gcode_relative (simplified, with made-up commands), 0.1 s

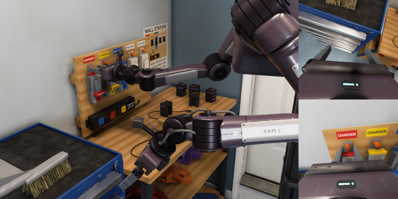R 751 -200 350, 96 -26 -1, -26 -96 0, 32. L 365 304 218, 65 -1 -76, 0 -100 1, 110. Base. Camera 68 941 719, 33 -87 -37, -94 -34 -3

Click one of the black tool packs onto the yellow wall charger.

T1 G91 G1 X-14.2 Y-4.7 Z6.7 A-0.8 B1.4 C1.0 S69.2
T2 G91 G1 X-0.3 Y0.4 Z0.0
